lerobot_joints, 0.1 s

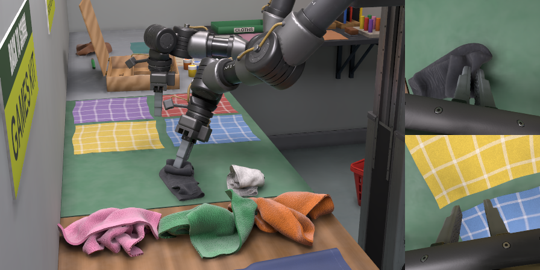R joints 14 -4 23 90 -44 -102 31, 491 -313 888, 6 -1 -100, -17 -99 0, 36. L joints 37 -11 -80 54 -34 -78 73, 474 -50 823, 43 24 -87, -48 -76 -45, 8. Torso joints 931. Base. Camera 705 1404 1437, -18 -92 -34, -98 20 -1
{"right_j1.pos": 14.5, "right_j2.pos": -3.6, "right_j3.pos": 23.3, "right_j4.pos": 90.1, "right_j5.pos": -44.4, "right_j6.pos": -101.7, "right_j7.pos": 31.1, "right_grip.pos": 33, "left_j1.pos": 37.3, "left_j2.pos": -10.7, "left_j3.pos": -80.3, "left_j4.pos": 54.3, "left_j5.pos": -34.1, "left_j6.pos": -78.5, "left_j7.pos": 73.5, "left_grip.pos": 7, "t1.pos": 931.4, "forward.pos": 0.0, "left.pos": 0.0, "turn_left.pos": 0.0}

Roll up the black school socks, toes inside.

{"right_j1.pos": 14.5, "right_j2.pos": -3.6, "right_j3.pos": 23.3, "right_j4.pos": 90.1, "right_j5.pos": -44.4, "right_j6.pos": -101.7, "right_j7.pos": 31.1, "right_grip.pos": 33, "left_j1.pos": 37.4, "left_j2.pos": -10.5, "left_j3.pos": -80.2, "left_j4.pos": 54.6, "left_j5.pos": -34.2, "left_j6.pos": -78.5, "left_j7.pos": 73.5, "left_grip.pos": 7, "t1.pos": 931.4, "forward.pos": -0.1, "left.pos": 0.0, "turn_left.pos": 0.0}
